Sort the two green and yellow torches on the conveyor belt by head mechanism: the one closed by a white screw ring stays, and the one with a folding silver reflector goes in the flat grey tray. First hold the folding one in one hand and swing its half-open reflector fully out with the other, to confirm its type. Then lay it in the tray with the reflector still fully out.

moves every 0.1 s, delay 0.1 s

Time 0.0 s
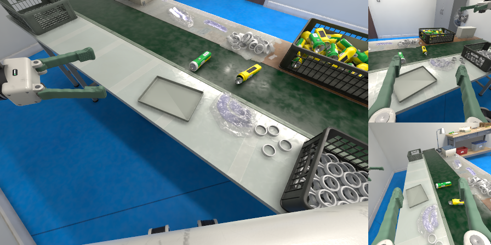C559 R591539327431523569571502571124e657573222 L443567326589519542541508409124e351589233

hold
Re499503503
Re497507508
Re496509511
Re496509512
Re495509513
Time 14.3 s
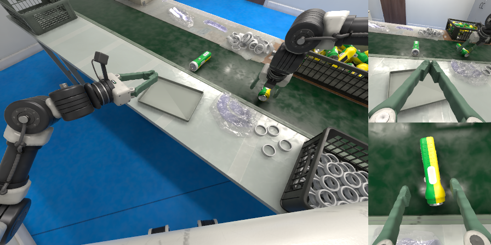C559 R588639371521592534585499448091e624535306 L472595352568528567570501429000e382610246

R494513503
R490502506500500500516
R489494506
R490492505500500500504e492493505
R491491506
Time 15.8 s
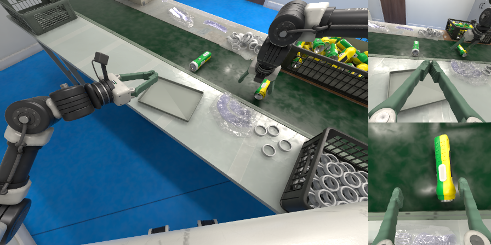C559 R581630377522592534585499447124e616531311 L472595352568528567570501429000e382610246

R519478504
R516484504
R510491502
R504496501
hold
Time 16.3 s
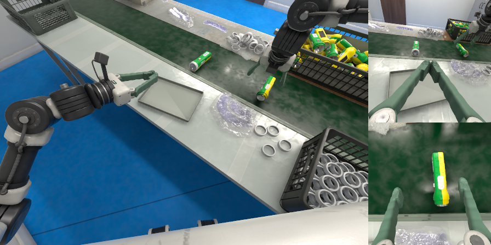C559 R587623378521592534585499448124e621527308 L472595352568528567570501429000e381610246

hold
R500500500
hold
hold
hold
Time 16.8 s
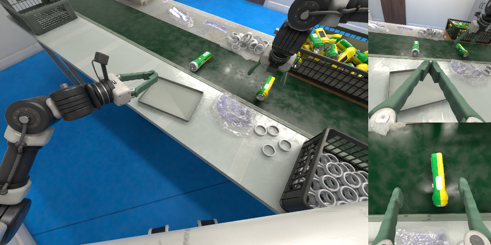C559 R587623378522592534585499447124e621527308 L472595352568528567570501429000e382610246

hold
R500504498500500500495
R500509495500501500479
R500518491500502500500e503506499
R500524488501503501466e502509499
R500529487501503501500
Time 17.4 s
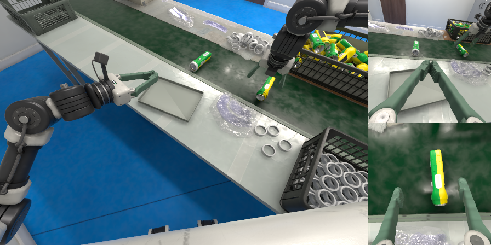C559 R587628376522592534584499446110e621530308 L472595352568528567570501429000e381610246

R499531488500503500500
R499530493
R497523499
R494511504
R490500506
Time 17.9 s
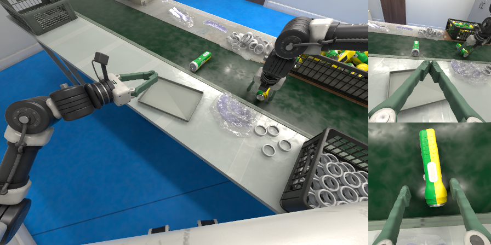C559 R586643372523592533582500443090e619537309 L472595352568528567570501429000e381610246

R489493507
R490491507
R491491506
R492492506
R492493506
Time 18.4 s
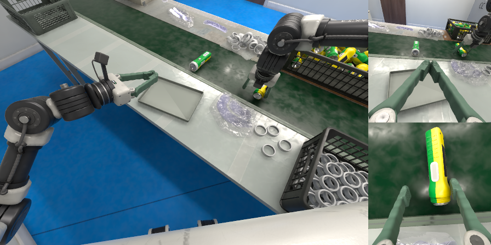C559 R581639376523592533582500443090e615536312 L472595352568528567570501429000e382610246

R492494505
R493496504
R494496504
R496495503
R498492502500500500509
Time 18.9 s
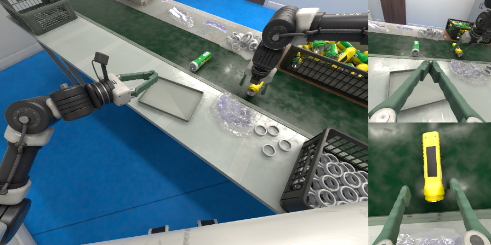C559 R577636378523592533582500443090e611535313 L472595352568528567570501429000e381610246

R504485501e505489498
R510478500500500500528e510483495
R517476501e512476493
R519478503500500500514e513478492
R516485503e510488494
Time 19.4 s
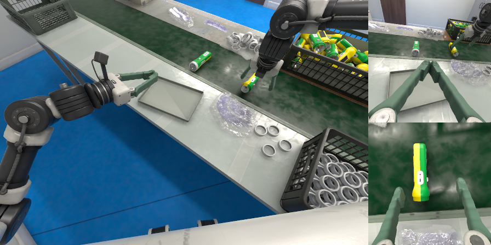C559 R582626379523591533582500443120e616526311 L472595352568528567570501429000e381611246

R510490502e506494496
R505495501500500500500e502495498
Re501498499
hold
hold
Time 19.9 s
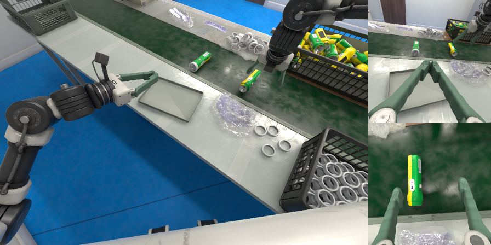C559 R586623380523592533582500443124e618525310 L472595352568528567570501429000e382611246

hold
R500500500
hold
R500500500500500500460
R497502501500501500460
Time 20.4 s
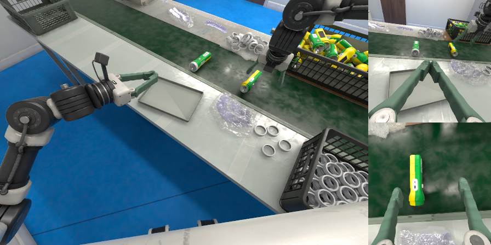C559 R586623380523591533582500443124e618524310 L472595352568528567570501429000e382611246

R492506502500502500460
R483512505500504500500
R476517507500505500460
R475522507500506499460
R479526505500505499467
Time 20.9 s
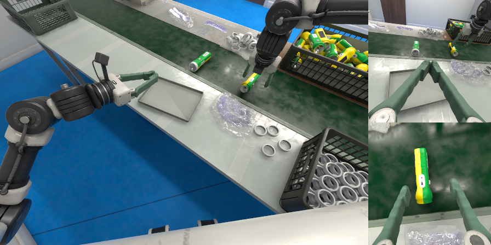C559 R577630382525592531578500437075e607529315 L472595352568528567570501429000e382611246

R488528503500503500500
R496528501
R502521498
R505512495
R506501494
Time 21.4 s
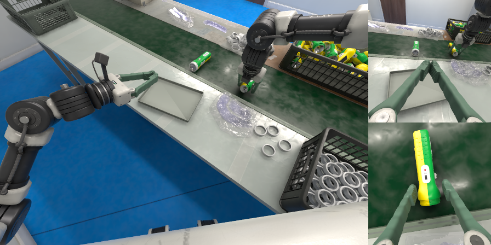C559 R575642382526592530576500435057e602537317 L472595352568528567570501429000e381611246

R508495493e510493497
R508492494
R508492494
R508492494
R508493494
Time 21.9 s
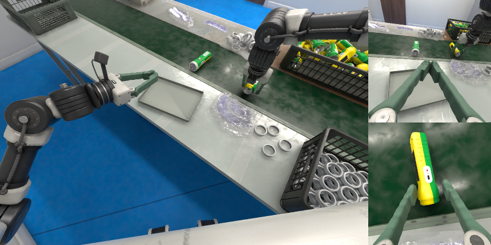C559 R579638378526592531576500435057e608533315 L472595352568528567570501429000e381610246

R507495494
R506496494
R505497495
R505497496
hold
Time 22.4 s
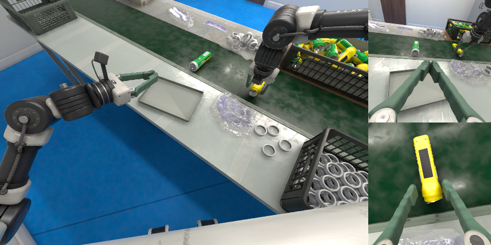C559 R582636376526592531576500435057e612531313 L472595352568528567570501429000e381610246

hold
hold
hold
hold
hold
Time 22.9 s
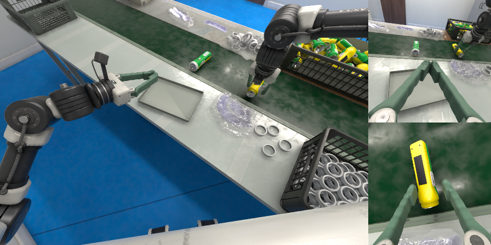C559 R582636376526592531576500435057e612531313 L472595352568528567570501429000e381610246

hold
hold
hold
hold
hold
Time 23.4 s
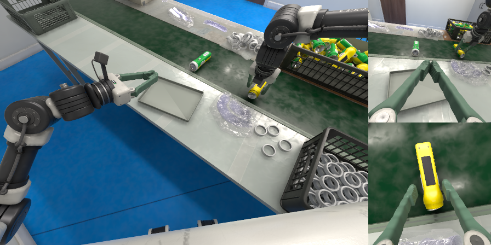C559 R582636376526592531576500435057e612531313 L472595352568528567570501429000e381610246

hold
hold
hold
hold
hold
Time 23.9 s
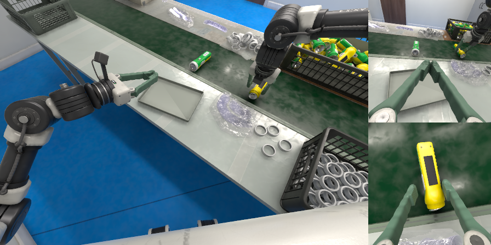C559 R582636376526592531576500435057e612531313 L472595352568528567570501429000e381610246

hold
hold
hold
hold
hold
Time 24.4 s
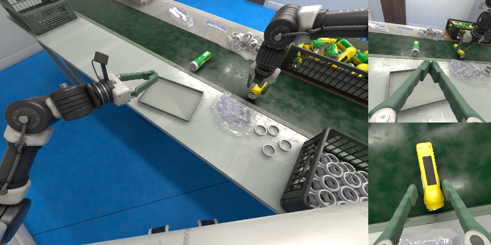C559 R582636376526592531576500435057e612531313 L472595352568528567570501429000e381610246

hold
hold
hold
hold
hold
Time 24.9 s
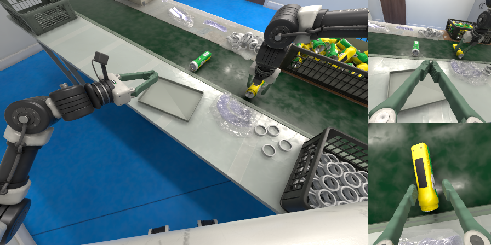C559 R582636376526592531576500435057e612531313 L472595352568528567570501429000e381610246

hold
hold
hold
R502501503499500499500
R505502506499500498500
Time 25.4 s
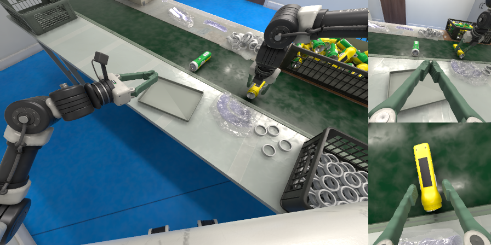C559 R583636376527592530576499435057e612531313 L472595352568528567570501429000e381610246

R509504512497499497500
R512507516496498495500
R510509515496498495500
R508509511496499495500
R506507507497499496500
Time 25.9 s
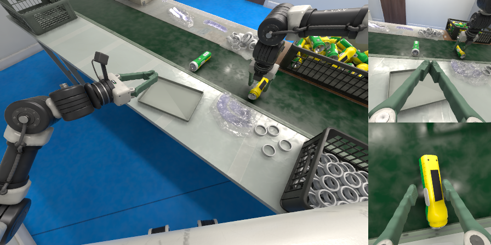C559 R587640383533591524577489437057e604534317 L472595352568528567570501429000e381610246

R503505504498499497500
hold
hold
R500500500
R500500500500500500461
